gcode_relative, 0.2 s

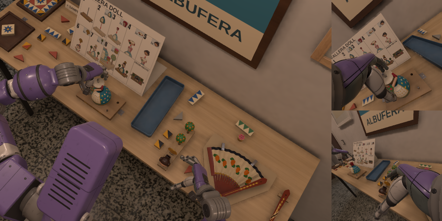R 441 -171 156, -18 68 -71, 97 26 0, 96, tips 15 -12 123, 21 106 124, 4 106 125, -13 107 122. L 548 299 143, 2 1 -100, -100 0 -2, 74, tips 15 -1 124, 24 -90 125, 7 -90 125, -10 -41 59. Base. Camera 65 -292 1383, 40 22 -89, 58 -81 6

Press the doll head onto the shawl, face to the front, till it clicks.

T2 G91 G1 X0.0 Y0.0 Z0.0 A0.0 B0.0 C0.0 S82.0
T2 M100 (thumb) 0.0 0.9 0.0
T2 M100 (index) 0.0 -2.0 0.0
T2 M100 (middle) 0.0 -2.0 0.0
T2 M100 (ring) 0.0 1.0 4.2
